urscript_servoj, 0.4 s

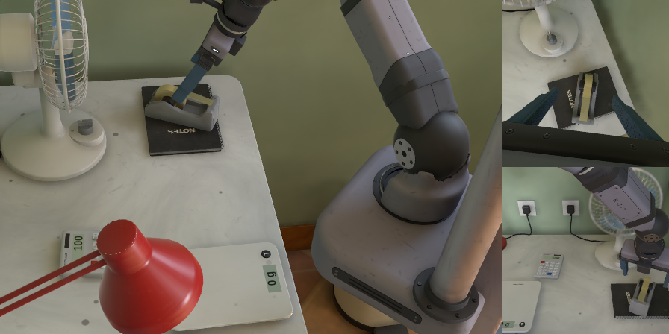R joints 25 50 86 38 30 -76, 615 -163 129, 42 15 -90, 34 -94 0, 115. Torso joints 830. Camera -145 872 1186, 35 -61 -71, -82 -57 8
servoj([0.4315, 0.8729, 1.5044, 0.6667, 0.5223, -1.3235])
rq_move(26)
set_torso([0.830])

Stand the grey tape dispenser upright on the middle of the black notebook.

servoj([0.4435, 0.6937, 1.6710, 0.6508, 0.5470, -1.3133])
rq_move(0)
